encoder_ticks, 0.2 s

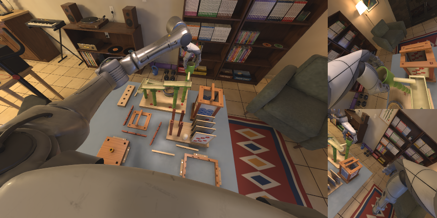R joints 9 93 30 128 96 -86 33, 472 -440 590, 0 0 -100, 99 17 0, 104, tips 9 -10 133, 25 112 135, 6 113 135, -11 113 131. L joints 67 25 -45 83 65 -72 3, 743 -22 369, 1 0 -100, -55 84 -1, 46, tips 13 -19 134, 25 -81 135, 7 -82 136, -12 -75 132. Torso joints 863. Base. Head 12 55. Camera 126 12 770, 56 12 -82, 21 -98 0
2145,3107,2389,3503,3146,1066,2429,104,9,-10,133,25,112,135,6,113,135,-11,113,131,2815,2338,1534,2995,2783,1226,2083,46,13,-19,134,25,-81,135,7,-82,136,-12,-75,132,863,0,0,2048,2184,2674

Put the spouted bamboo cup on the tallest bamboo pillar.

2145,3107,2389,3503,3146,1066,2429,104,9,-10,133,25,112,135,7,113,135,-11,113,131,2810,2337,1532,2997,2779,1229,2083,32,14,-42,130,24,-66,132,7,-74,134,-12,-75,132,863,0,0,2048,2185,2674
